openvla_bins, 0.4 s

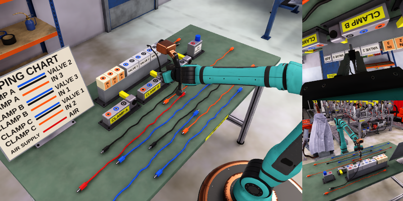R 50 -132 1300, -52 -11 85, -80 40 -44, 17. Base. Camera 908, 0 -74 -67

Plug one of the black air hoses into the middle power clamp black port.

116 125 147 134 123 130 0 128 128 128
